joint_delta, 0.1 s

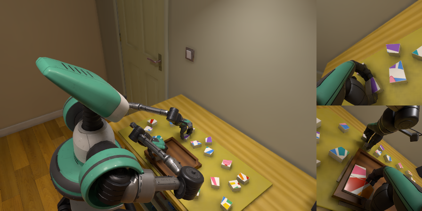R joints 70 9 -92 119 28 -106 100, 326 97 60, 1 0 -100, 100 2 1, 39, tips 15 21 125, 24 75 126, 6 74 125, -10 41 60, -21 40 55. L joints 60 44 -67 103 30 -82 75, 550 175 42, 0 -1 -100, -94 -35 1, 36, tips 15 -20 124, 24 -71 125, 6 -71 125, -10 -40 65, -21 -39 59. Torso joints 285. Base. Camera -35 -703 947, 35 76 -55, 90 -43 -2

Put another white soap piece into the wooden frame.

R500500499501499500501504t500498500i500503500m500503500r500500500l500500501 L510502510510512483493485t500494499i500503499m500502499r500500497l500500497 B500500500
